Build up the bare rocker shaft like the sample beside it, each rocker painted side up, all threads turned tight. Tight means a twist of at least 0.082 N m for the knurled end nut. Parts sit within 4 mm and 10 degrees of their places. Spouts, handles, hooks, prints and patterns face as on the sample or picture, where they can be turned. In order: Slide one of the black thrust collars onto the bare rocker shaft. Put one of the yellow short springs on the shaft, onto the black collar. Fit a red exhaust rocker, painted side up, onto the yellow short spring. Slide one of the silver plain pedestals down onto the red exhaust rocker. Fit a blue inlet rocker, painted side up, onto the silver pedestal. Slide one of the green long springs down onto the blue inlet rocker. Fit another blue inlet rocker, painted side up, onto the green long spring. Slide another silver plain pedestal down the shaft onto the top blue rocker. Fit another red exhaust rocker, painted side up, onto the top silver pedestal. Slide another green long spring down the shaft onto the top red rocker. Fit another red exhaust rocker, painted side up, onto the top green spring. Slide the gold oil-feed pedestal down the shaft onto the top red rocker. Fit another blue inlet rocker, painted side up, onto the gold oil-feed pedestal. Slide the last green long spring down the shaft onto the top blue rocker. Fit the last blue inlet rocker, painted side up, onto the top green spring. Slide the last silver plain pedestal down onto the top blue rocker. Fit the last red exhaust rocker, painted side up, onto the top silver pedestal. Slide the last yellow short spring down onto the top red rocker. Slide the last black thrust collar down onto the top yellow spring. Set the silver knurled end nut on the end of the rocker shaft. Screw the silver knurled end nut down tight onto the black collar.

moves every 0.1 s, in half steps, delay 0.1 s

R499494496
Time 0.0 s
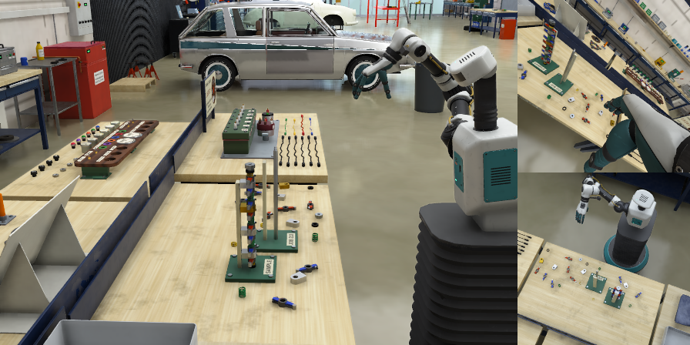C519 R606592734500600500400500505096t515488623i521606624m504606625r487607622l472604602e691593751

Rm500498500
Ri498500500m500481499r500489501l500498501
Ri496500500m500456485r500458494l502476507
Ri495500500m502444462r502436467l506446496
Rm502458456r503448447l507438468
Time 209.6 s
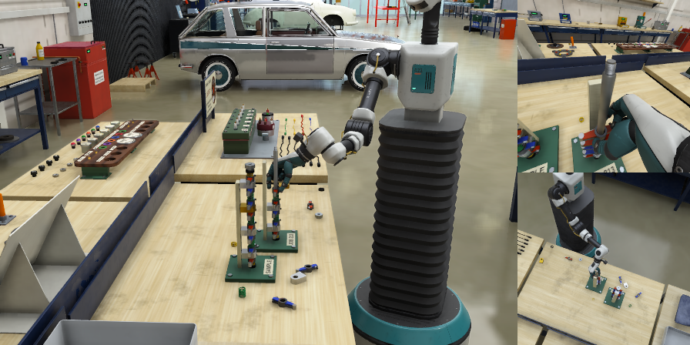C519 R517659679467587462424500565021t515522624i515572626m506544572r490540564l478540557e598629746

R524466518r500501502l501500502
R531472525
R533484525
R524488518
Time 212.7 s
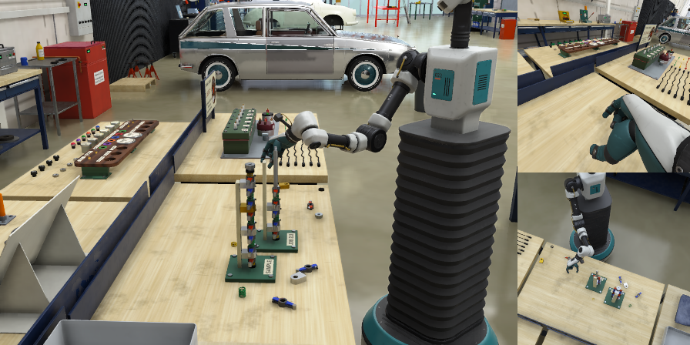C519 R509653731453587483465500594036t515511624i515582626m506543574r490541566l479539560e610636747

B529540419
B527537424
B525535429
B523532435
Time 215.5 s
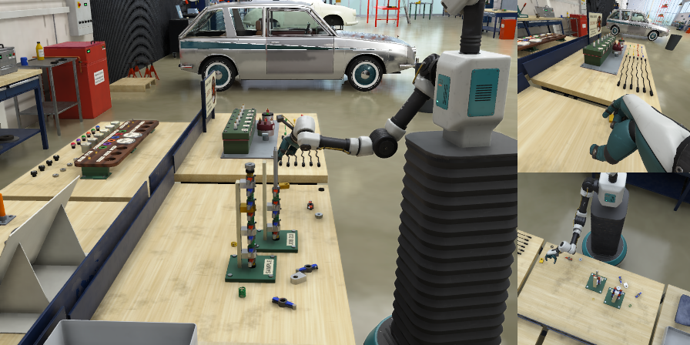C519 R522668785449586503505500600036t515511624i515582626m506543574r490541566l479539560e624642752

R528580575502486501500
R528578575500488503500
R526574570499490502500
R524564561499490502500
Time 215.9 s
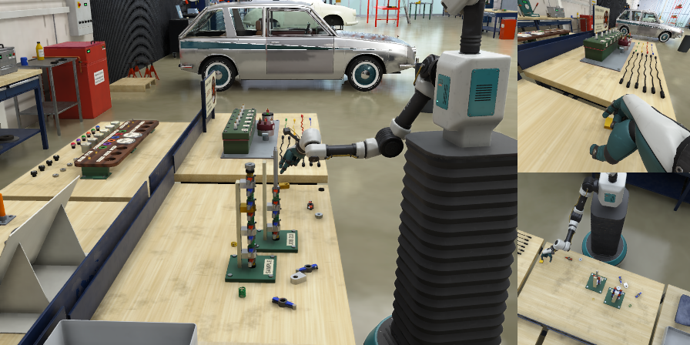C519 R526684800448585498496500600036t515511624i515582626m506543574r490541566l479539560e633644764

R519554551500490503500
R517544541502492501500
R514534533
R510522522500496500500
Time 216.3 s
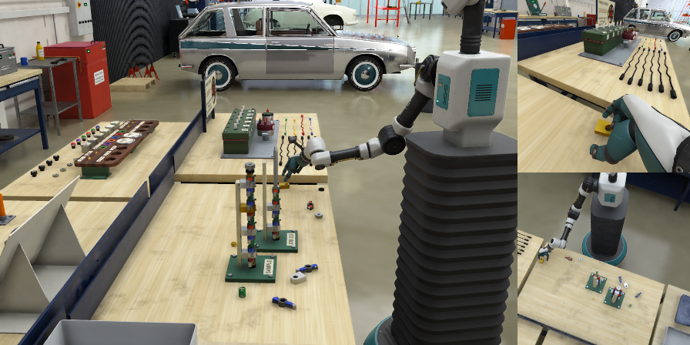C519 R530696811447585494490500599036t515511624i515582626m506543574r490541566l479539560e636644770

R508512512
hold
R503498500
hold
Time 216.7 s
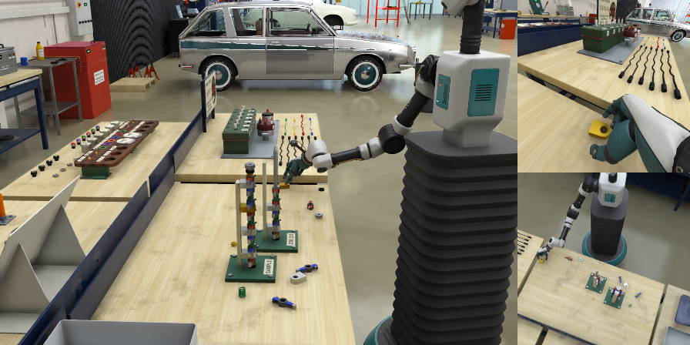C519 R531700814448585493488500599036t515511624i515582626m506543574r490541566l479539560e636643772

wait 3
R496506505t500506500i500495500
R491518511
R490530512
R491532511t500504500i500494500
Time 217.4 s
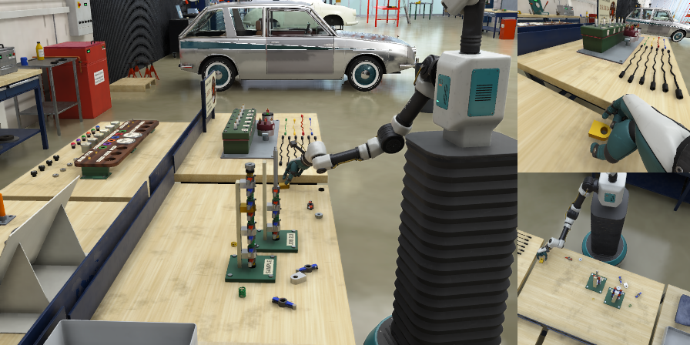C519 R531702815448585493488500599031t515515624i515578626m506543574r490541566l479539560e634642771

R495526506t500504500i500494500
R499514502i500494500
R501504498t500504500i500494500
Rt500504500i500494500
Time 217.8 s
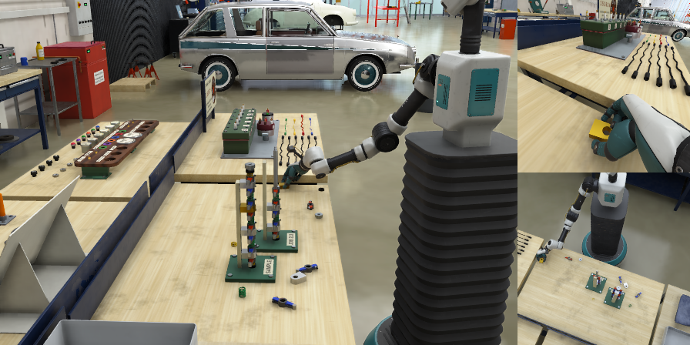C519 R529708817448585493488500599023t515519624i515572626m506543574r490541566l479539560e629640770

Rt500504500i500494500
Rt500504500i500498500
R501496498t500501500i500497499
Rt500507499i500491498m500500499r500500499l500500499
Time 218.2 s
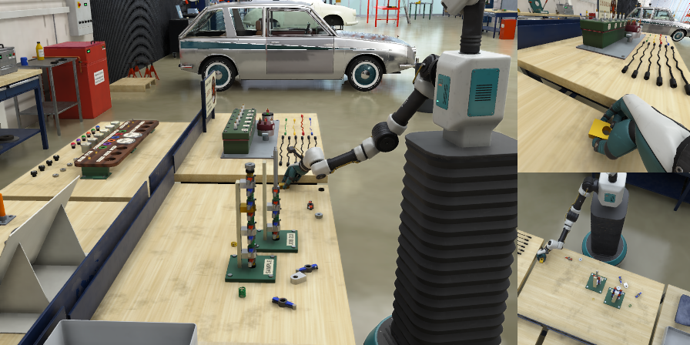C519 R529708817447585493488500599018t515523625i515567626m506543574r490541566l479539560e629640769

Rt501513497i502485496m500500497r500500497l500500497
Rt501518495i503482494
Rm500500497r500500497
R501492498t501518495i502482494m500500497r500500497l501500498
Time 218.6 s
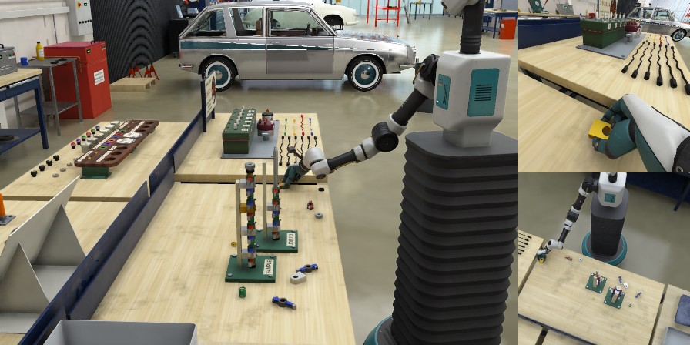C519 R529708817448585493488500599016t515524624i516565626m507544572r490541564l479540557e629640769

R501484498m500500497l501501498
R503470500502500501500m500500497r500500497l501501498
R504454501m500500497r499500497l500500498
R516448500
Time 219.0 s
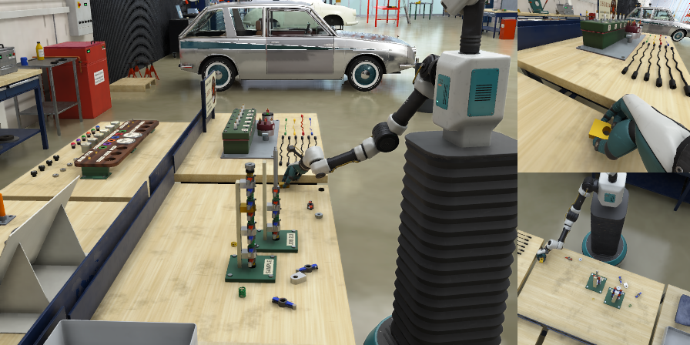C519 R529706817447585494488500599016t515524624i515565625m507544568r491541561l479540555e630641770

R530448502m500500497r500501497l500500498
R540460503
R536468505
R526478501m500501498r499501498l500501499
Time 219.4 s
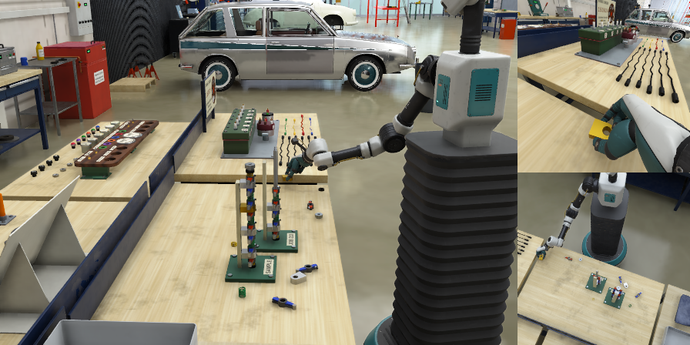C519 R533698818447585494488500599016t515524624i515565625m507544565r490541558l479540553e639643775

hold
R504494498
hold
hold
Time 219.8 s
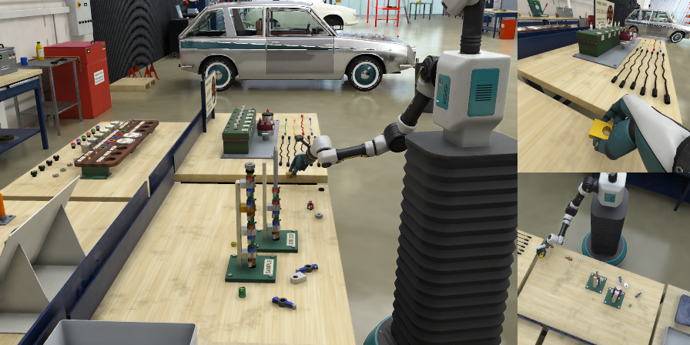C519 R537695818447585494488500599016t515524624i515565625m507545563r490542556l478541552e643643777

hold
hold
B501503500
B502508499
B503515498
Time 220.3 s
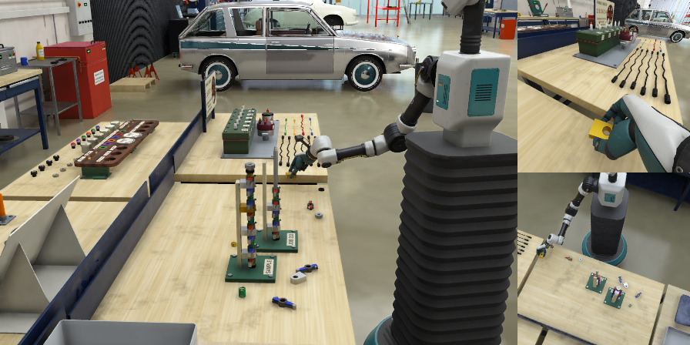C519 R537696818447585494488500599016t515524624i515565625m507545563r490542556l478541552e643643777

B504521496
B506527496
B508533495
B509539494
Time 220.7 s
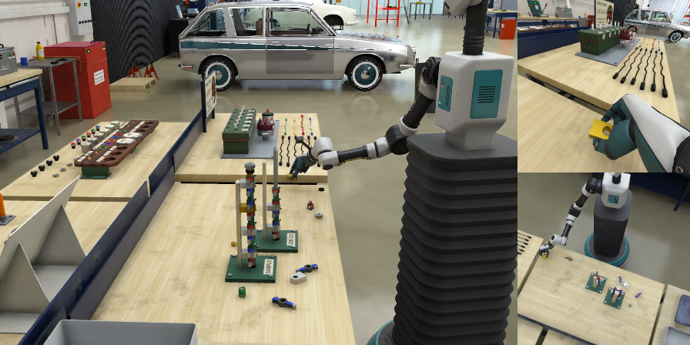C519 R537695809447585494489500599016t515524624i515565625m507545563r490542556l478541552e643643769

B510543493
B511548492
B512553492
B512557491
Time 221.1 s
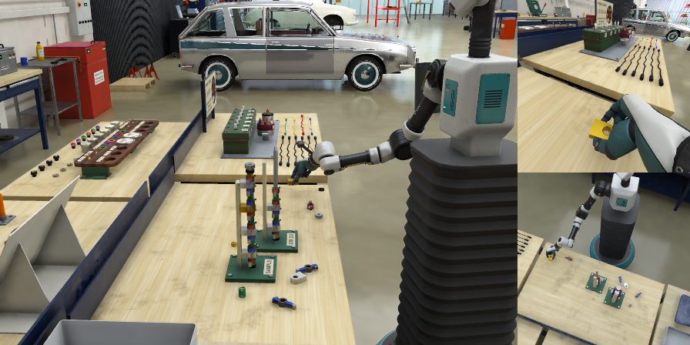C519 R538696793447585495491500600016t515524624i515565625m507545563r490542556l478541552e643643752

B514561491
B515565490
B515568490
B516570489
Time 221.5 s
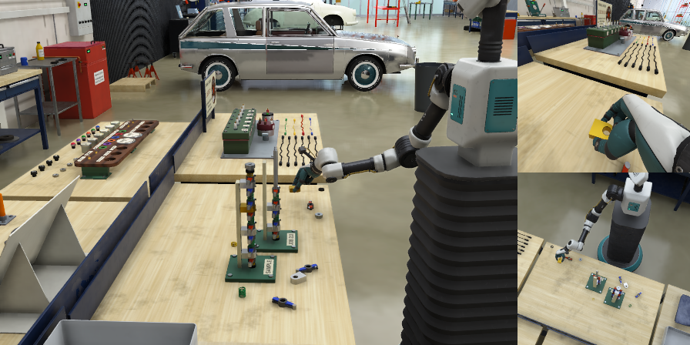C519 R538696770447585497494500600016t515524624i515565625m507545563r490542556l478541552e642643727

B517571489
B517574488
B517575488
B517576488
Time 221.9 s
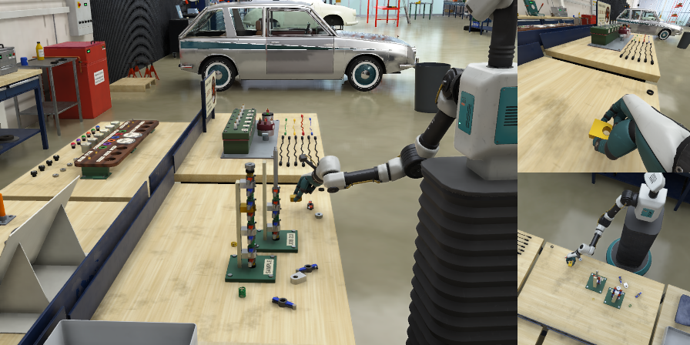C519 R538696745447585499497500600016t515524624i515565625m507545563r490542556l478541552e641643698

B517576488
B517576488
B517575488
B517572489
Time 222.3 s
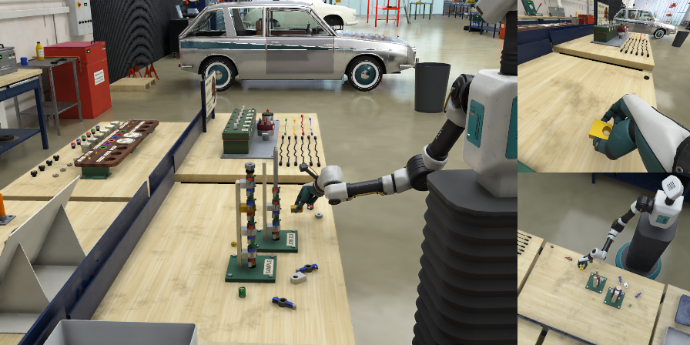C519 R537695717447585501500500600016t515524624i515565625m507545563r490542556l478541552e638643667

B517571489
B515566490
B514563490
B514561491
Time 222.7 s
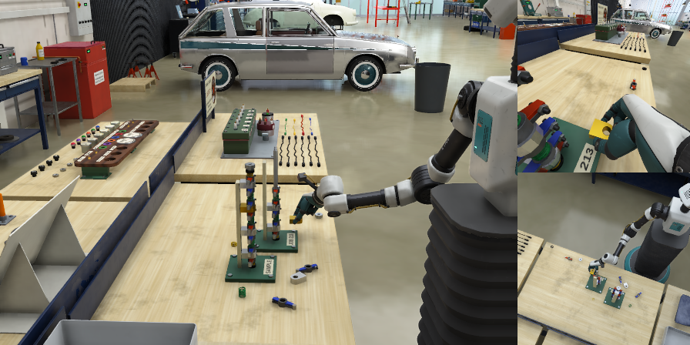C519 R535695692447585502504500600016t515524624i515565625m507545563r490542556l478541552e634643639

B513557491
B512553492
B511548492
B509543493
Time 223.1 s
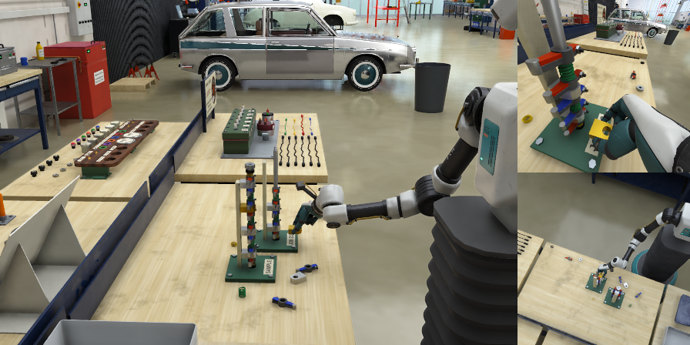C519 R533695671447585504506499600016t515524624i515565625m507545563r490542556l478541552e631643615

B508538494
B507533495
B506526496
B505520497
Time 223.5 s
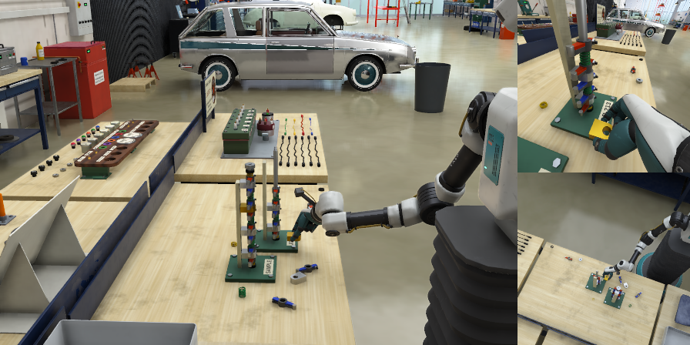C519 R531696659447585504508500600016t515524624i515565625m507545563r490542556l478541552e628643599

B503514498
B502508499
hold
hold
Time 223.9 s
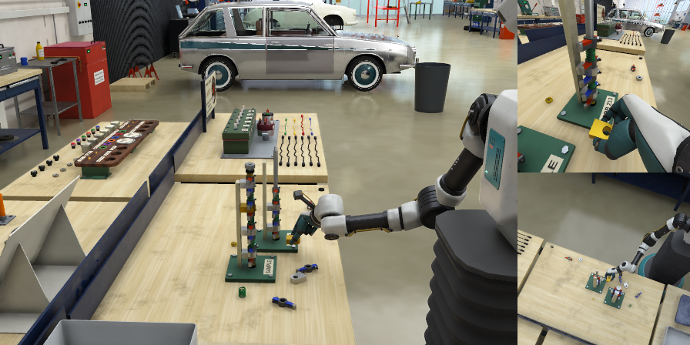C519 R531695654447585505508500600016t515524624i515565625m507545563r490542556l478541552e627643593

hold
hold
hold
hold
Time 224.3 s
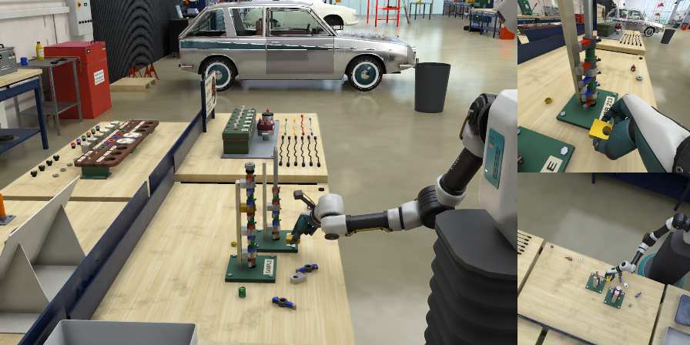C519 R531696655447585505508500600016t515524624i515565625m507545563r490542556l478541552e627643593

hold
hold
hold
hold
R502486501
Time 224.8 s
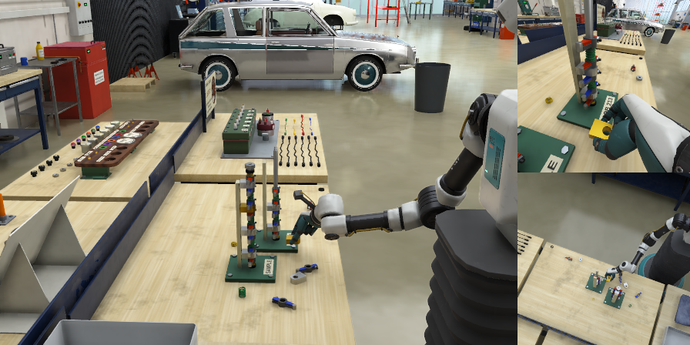C519 R531696654447585505508500600016t515524624i515565625m507545563r490542556l478541552e627643593

R501474503
R502454508
R502436513
R503412520
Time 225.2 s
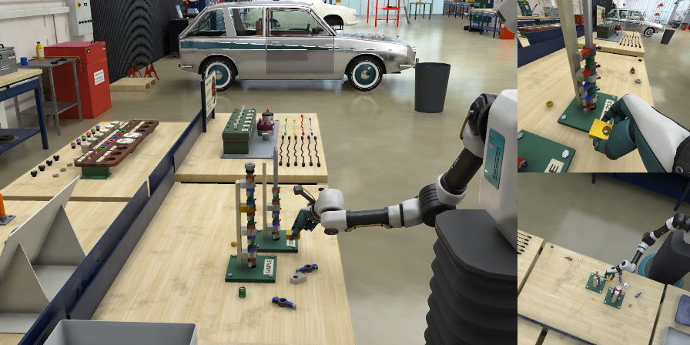C519 R531690655447585505508500600016t515524624i515565625m507545563r490542556l478541552e628643595

R502394524
R503380527500498500500
R505378528
R504376530
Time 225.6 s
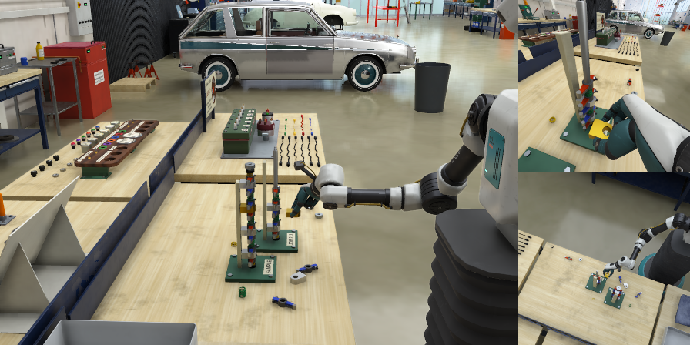C519 R531671661447585504508500600016t515524624i515565625m507545563r490542556l478541552e631637604

R502378529
R500376528500498500500
R500378528
R497378530
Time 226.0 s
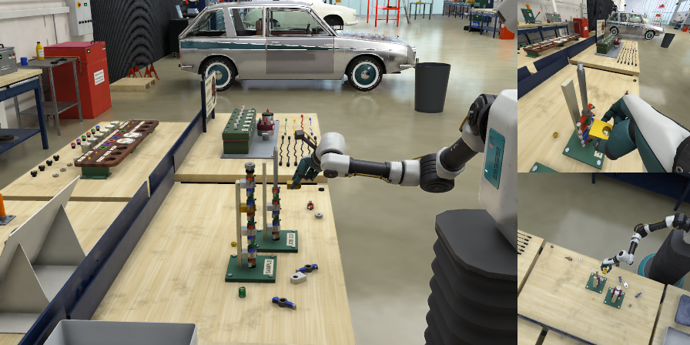C519 R531648666447585504507500600016t515524624i515565625m507545563r490542556l478541552e632626616

R495384529
R490396526
R486410524500498500500
R482430520
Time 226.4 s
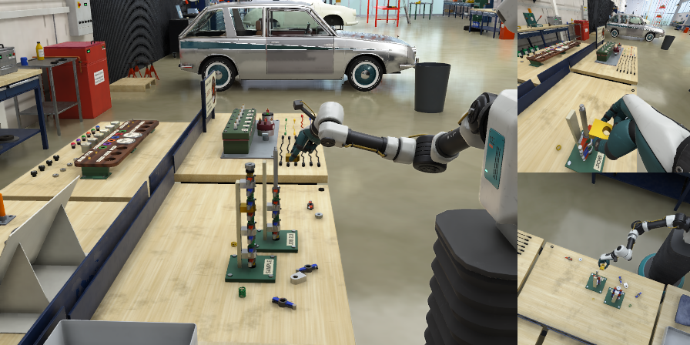C519 R530627672447585504507500600016t515524624i515565625m507545563r490542556l478541552e630614625

R481444517
R485464510
R490476506
R496486503
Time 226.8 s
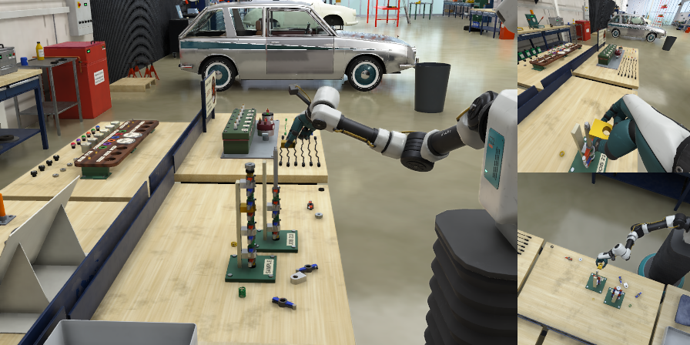C519 R527618676447585503506500600016t515524624i515565625m507545563r490542556l478541552e621612624

hold
hold
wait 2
R491494500
R478494502
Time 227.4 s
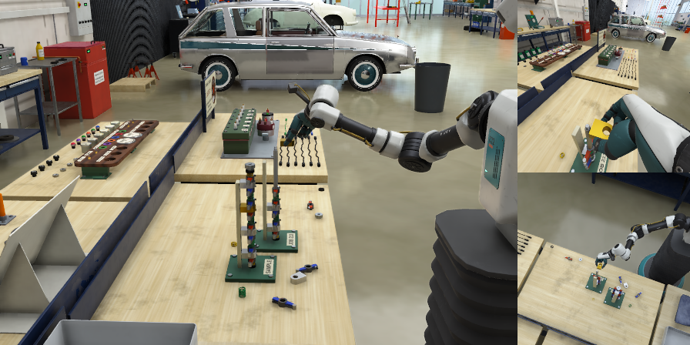C519 R526618676447585503506500600016t515524624i515565625m507545563r490542556l478541552e620612623

R462496506t503519495i503483495r500501499l500501499
R455498507
R455500507
R465500505
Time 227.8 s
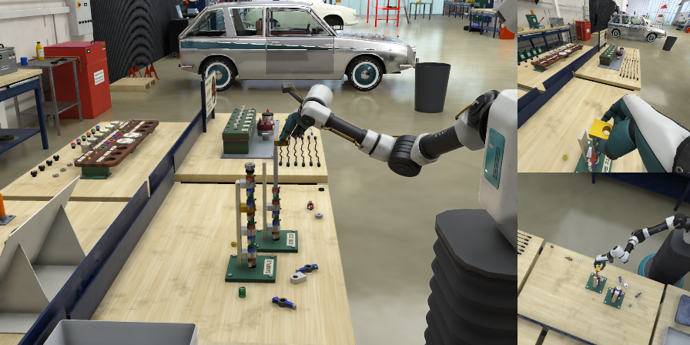C519 R520618678447585503506500600016t515524624i515565625m507545563r490542556l478542551e609614618

R480500503
R493502501
R501508498
R502516497
